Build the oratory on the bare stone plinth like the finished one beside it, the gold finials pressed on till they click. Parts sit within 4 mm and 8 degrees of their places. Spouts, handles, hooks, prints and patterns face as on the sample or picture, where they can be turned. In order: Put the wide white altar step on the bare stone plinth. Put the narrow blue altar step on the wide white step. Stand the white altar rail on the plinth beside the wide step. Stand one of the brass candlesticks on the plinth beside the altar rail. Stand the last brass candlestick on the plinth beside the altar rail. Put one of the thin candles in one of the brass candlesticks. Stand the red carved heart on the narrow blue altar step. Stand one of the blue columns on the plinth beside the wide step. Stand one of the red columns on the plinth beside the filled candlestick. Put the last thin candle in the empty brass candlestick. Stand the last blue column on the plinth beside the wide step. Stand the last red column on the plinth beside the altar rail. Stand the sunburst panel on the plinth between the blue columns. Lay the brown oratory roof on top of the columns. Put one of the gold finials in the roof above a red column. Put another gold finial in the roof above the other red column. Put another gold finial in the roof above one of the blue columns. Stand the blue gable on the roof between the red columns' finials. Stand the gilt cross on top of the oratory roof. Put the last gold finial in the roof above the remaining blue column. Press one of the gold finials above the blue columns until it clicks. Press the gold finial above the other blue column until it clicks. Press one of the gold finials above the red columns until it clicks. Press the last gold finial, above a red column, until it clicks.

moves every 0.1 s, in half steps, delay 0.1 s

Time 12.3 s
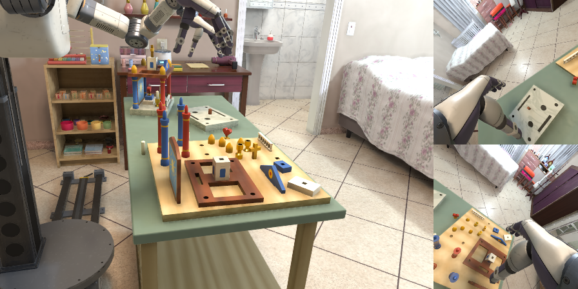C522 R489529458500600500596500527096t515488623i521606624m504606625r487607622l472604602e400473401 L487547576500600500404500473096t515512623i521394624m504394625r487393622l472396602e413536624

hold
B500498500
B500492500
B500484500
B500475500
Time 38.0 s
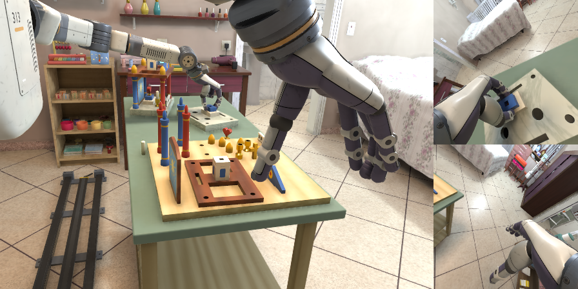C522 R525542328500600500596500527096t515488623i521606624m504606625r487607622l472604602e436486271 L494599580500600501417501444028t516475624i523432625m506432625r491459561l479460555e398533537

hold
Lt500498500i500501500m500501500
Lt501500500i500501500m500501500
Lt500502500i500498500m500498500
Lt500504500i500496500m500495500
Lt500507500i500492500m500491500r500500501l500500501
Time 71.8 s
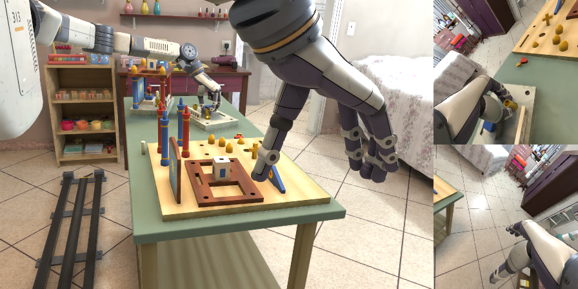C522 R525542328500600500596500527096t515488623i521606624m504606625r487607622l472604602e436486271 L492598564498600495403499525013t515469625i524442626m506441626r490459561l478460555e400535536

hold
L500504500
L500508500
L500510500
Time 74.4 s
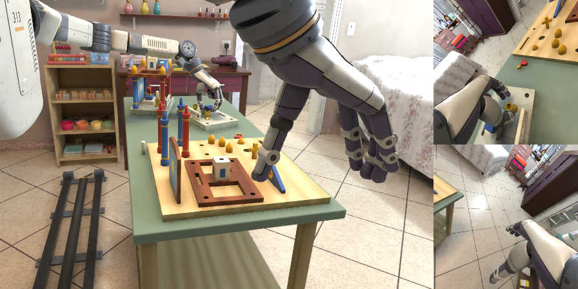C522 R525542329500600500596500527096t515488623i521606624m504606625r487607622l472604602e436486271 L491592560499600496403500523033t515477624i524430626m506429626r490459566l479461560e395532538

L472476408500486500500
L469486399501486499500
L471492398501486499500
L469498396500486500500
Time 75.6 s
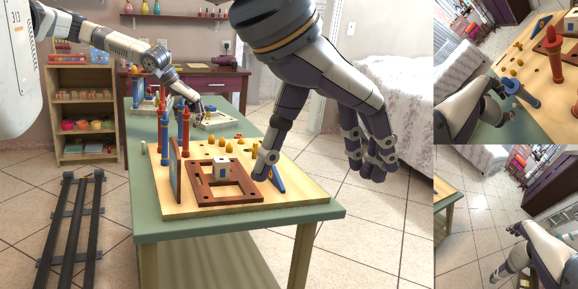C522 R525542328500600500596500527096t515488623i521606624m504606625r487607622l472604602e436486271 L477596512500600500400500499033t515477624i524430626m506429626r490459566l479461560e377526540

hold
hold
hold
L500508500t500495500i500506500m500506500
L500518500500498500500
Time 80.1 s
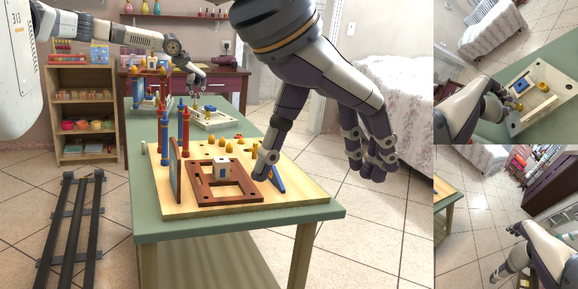C522 R525542328500600500596500527096t515488623i521606624m504606625r487607622l472604602e436487271 L478589584497600503414499449005t515466624i524446625m507445625r490459562l478461556e383525540

hold
hold
hold
L500508500t501493499i499504499m499503499l501499499
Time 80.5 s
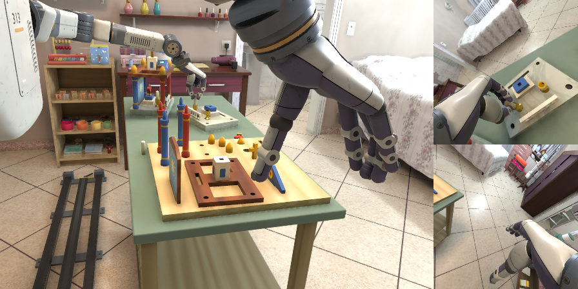C522 R525542328500600500596500527096t515488623i521606624m504606625r487607622l472604602e436487271 L478590583497600503414499449005t515466624i524446625m507445625r490459562l478461556e383526540

L500514500t502488497i499506498m499506498r500499498l501499498
L500520500t502486496i498507498m499507497r500500497l501499498
L500520500i498507497r500500497l500500498
L500518500t501487496i498508497r500499497l500500498
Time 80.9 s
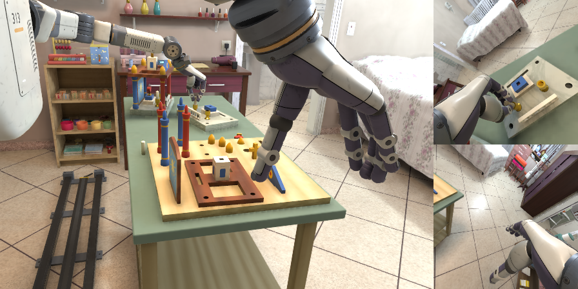C522 R525542328500600500596500527096t515488623i521606624m504606625r487607622l472604602e436487271 L478592583497600503414499449003t516464624i523446625m506446625r490459560l479460554e384526540

L500514500r500499497l500500498
L499506501l500499498
L499498501
L500498500r499499499l500499499
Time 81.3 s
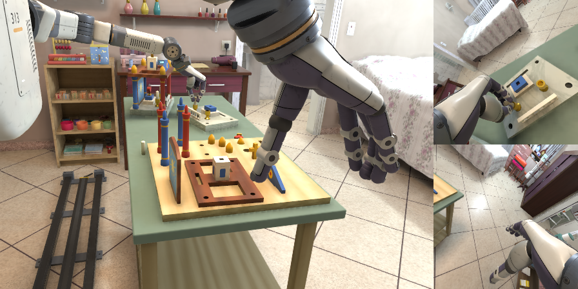C522 R525542328500600500596500527096t515488623i521606624m504606625r487607622l472604602e436487271 L478592583497600503414499449003t516464624i524447625m506446625r490458557l478459552e384527540

hold
L500498500
hold
hold
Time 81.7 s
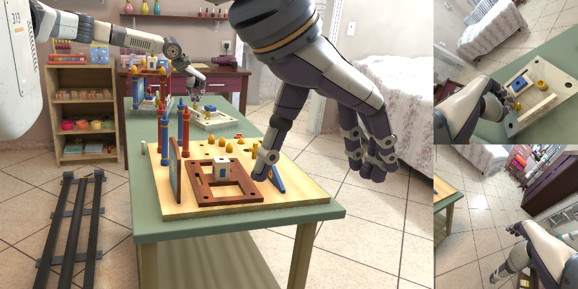C522 R525542328500600500596500527096t515488623i521606624m504606625r487607622l472604602e436487271 L478592583497600503414499449003t516464624i524447625m506446625r490458556l478458551e384526540

hold
Lt500490497i499505498m500505498
Lt500497499i500502499m500502499
Lt500501500i500499500m500499500
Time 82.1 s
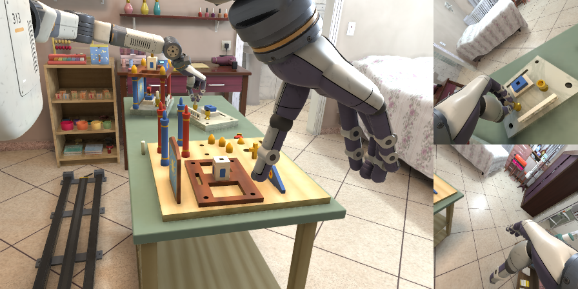C522 R525542328500600500596500527096t515488623i521606624m504606625r487607622l472604602e436487271 L478592583497600503414499449003t515464624i524446625m506446625r490458556l478458551e384526540

Lt500503500i500497500m500497500
Lt500505500i500495500m500495500
Lt500511500i500485500m500487500r500501502l500501501
Lt500508500i500488500m500489500r500502506l501502505
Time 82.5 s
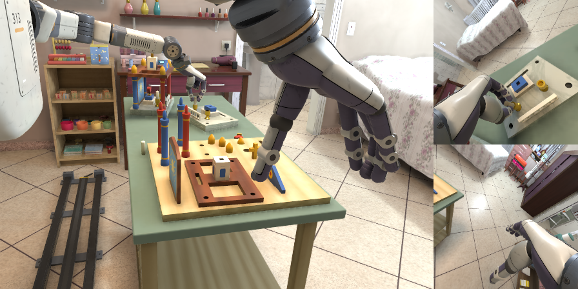C522 R525542328500600500596500527096t515488623i521606624m504606625r487607622l472604602e436487271 L478592583497600503414499449016t515470624i524440625m506439625r490458557l478459551e384526540

Lt500504500i499492500m500493500r500500505l500501504
Li499499500r500501503l500501503
Lr500500502l500500502
Lr500500502
Lm501500500r500499503l501500502
L500496500r500500502
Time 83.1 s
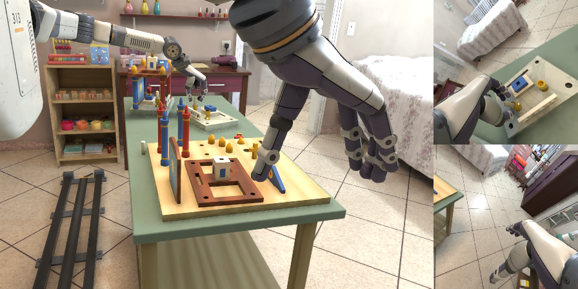C522 R525542328500600500596500527096t515488623i521606624m504606625r487607622l472604602e436487271 L478592583497600503414499449027t515474624i523433625m506432625r490459563l478460557e384526540

L500486500r500500502l500500502
L500472500l500500501
L500456500r500501501
L500442500r500501501l501501501
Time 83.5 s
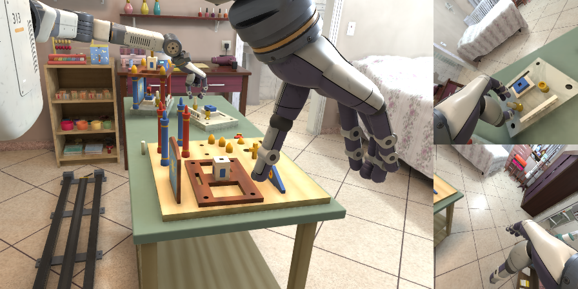C522 R525542328500600500596500527096t515488623i521606624m504606625r487607622l472604602e436487271 L478587583497600503414499449027t515474624i523433625m507432625r490459565l478460559e383525540

L500432500
L500432500
L500446500
L500462500
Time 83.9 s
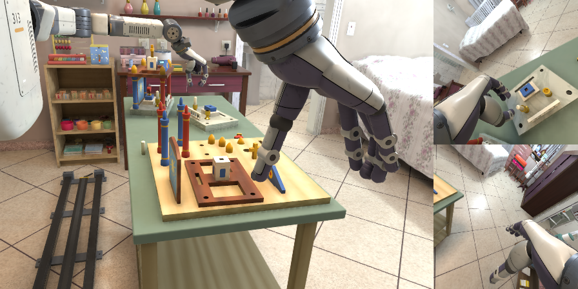C522 R525542328500600500596500527096t515488623i521606624m504606625r487607622l472604602e436487271 L478574583497600503414499449027t515474624i523433625m507432625r490460566l479461560e382522540

L500480500
hold
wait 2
Lt499501500i500498500m500501500
Lt499509502i499489502m499507496
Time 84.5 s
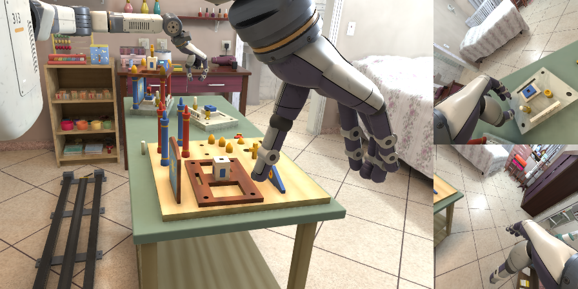C522 R525542328500600500596500527096t515488623i521606624m504606625r487607622l472604602e436487271 L478571583497600503414499449027t515474624i523433625m507432625r490460566l479461560e381522541

Lt499522502i496475502m498521477
Lt500531500i494470500m499523461
Lt501529497i497474497m499513459
Lm500503474
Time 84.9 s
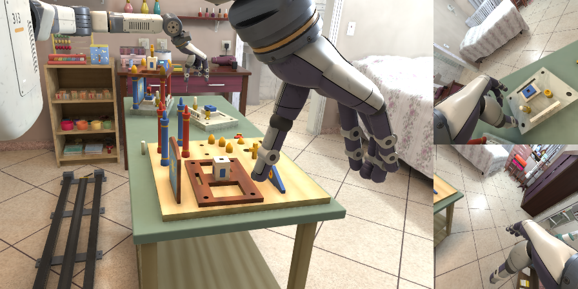C522 R525542328500600500596500527096t515488623i521606624m504606625r487607622l472604602e436487271 L478571583497600503414499449054t514500626i520405627m504455594r490460566l479461560e382522541

Li496493498m501500488
Lm501501495
hold
L501492499t500489501i499512501
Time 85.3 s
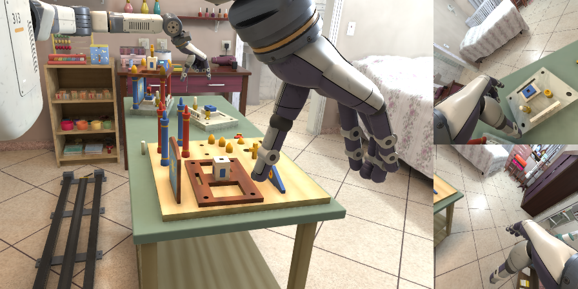C522 R525542328500600500596500527096t515488623i521606624m504606625r487607622l472604602e436487271 L478571583497600503414499449071t515512623i515395624m506457575r490460566l479461560e382522541

L504480496500502500500i500518502
L517478481500508500500t500486501i500516501
L533490457497516497500t500488500i500513500
L551512434494522497500t500488500i500512500
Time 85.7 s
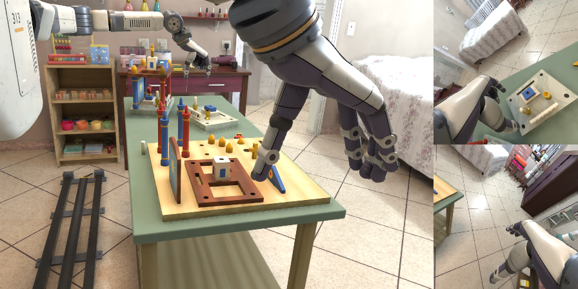C522 R525542328500600500596500527096t515488623i521606624m504606625r487607622l472604602e436487271 L481568579498600503411499454046t515497625i515414625m506457574r490460566l479461560e383522541

L559530423494526497500t500487500i500505500e531510498
L567540416494528497500t500495500i500505500e541512496
L565544418492528497500t500497500
L564548419492528497500t500498500
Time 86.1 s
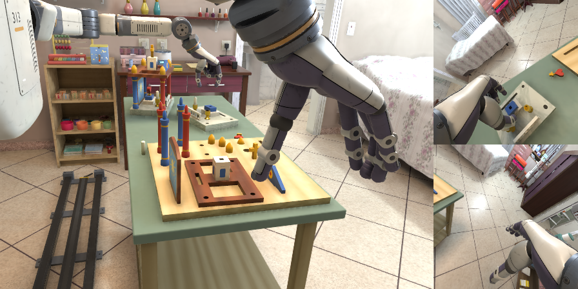C522 R525542328500600500596500527096t515488623i521606624m504606625r487607622l472604602e436486271 L492574565499600500405499469033t515487625i515421625m506457574r490460566l479461560e388524540

L564548419492528497500t500497500
L564548419493528498500t500497500i500505500m500500499l500500499
L565548421493528498500t500500499i500501500m500499500l500499500
L565550418493528498500t500499500i500499500m500499500
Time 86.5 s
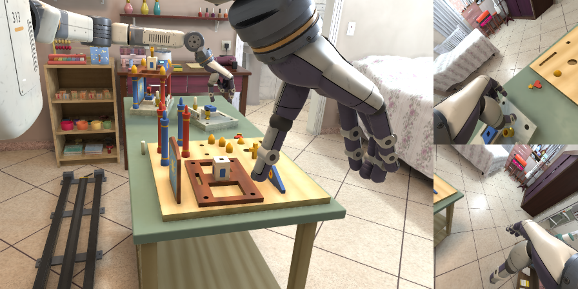C522 R525542328500600500596500527096t515488623i521606624m504606625r487607622l472604602e436486271 L507585547500600493400499490028t515484624i515425625m506457574r490460566l479461559e402531537

L564550419493528498500m500500501
L556552429493526498500e564528471
L546550441494520500500l500501500
L533546460497514500500
